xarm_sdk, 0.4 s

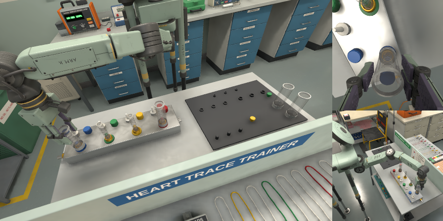R 648 -466 138, 0 0 -100, 94 -34 0, 44. Base. Camera 1040 -175 521, -69 11 -71, 26 96 -11
arm.set_servo_cartesian([647.8, -465.6, 137.8, 179.9, 0.0, 69.9])
arm.set_gripper_position(309)
base.move(0.0, 0.0, 0.0)

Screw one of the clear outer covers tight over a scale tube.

arm.set_servo_cartesian([647.8, -465.7, 137.8, 179.9, 0.0, 69.8])
arm.set_gripper_position(210)
base.move(-0.1, -0.1, 0.0)
